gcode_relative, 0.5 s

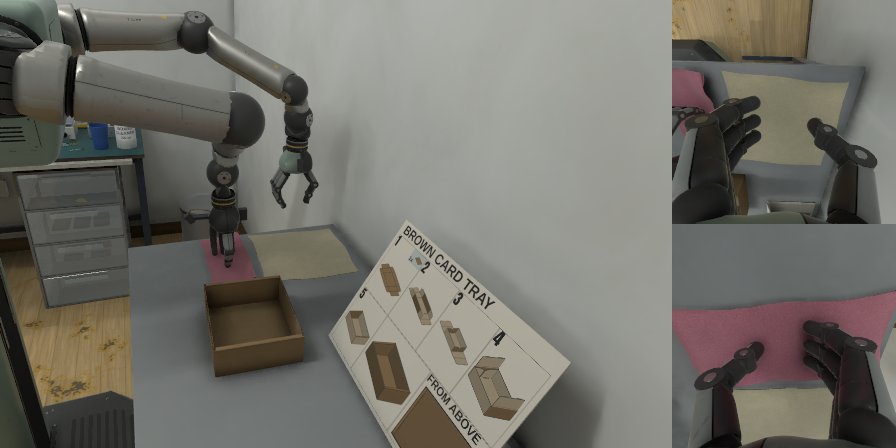R 435 42 19, 0 2 -100, 3 100 2, 45, tips 0 -33 145, 23 30 147, 0 30 147, -23 30 147. L 648 116 126, -2 0 -100, 100 -8 -2, 54, tips 0 37 145, 23 -35 146, 0 -35 147, -23 -35 146. Base. Camera 228 -1029 670, 39 80 -45, 91 -40 8

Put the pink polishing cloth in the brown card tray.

T1 G91 G1 X0.1 Y0.1 Z0.3 A0.0 B0.0 C0.0 S29.4
T1 M100 (thumb) 0.0 3.5 0.0
T1 M100 (index) 0.0 -5.9 -0.1
T1 M100 (middle) 0.0 -6.4 0.0
T1 M100 (ring) 0.0 -6.3 0.0
T2 G91 G1 X0.0 Y0.0 Z0.0 A0.0 B0.0 C0.0 S54.8
